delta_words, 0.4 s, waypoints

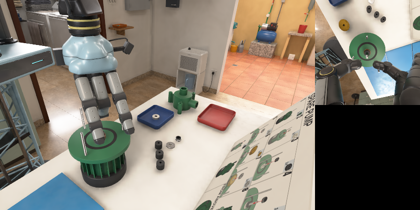R -139 254 406, 0 100 0, 51 0 -86, 28, tips 0 -27 158, 30 124 157, 0 24 160, -30 124 157. Base. Camera 467, 2 51 86, 100 -3 0

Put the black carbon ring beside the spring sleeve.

R left 1 down 74 near 1 tipaway 0t500499500m500500500r500500500 B500500500
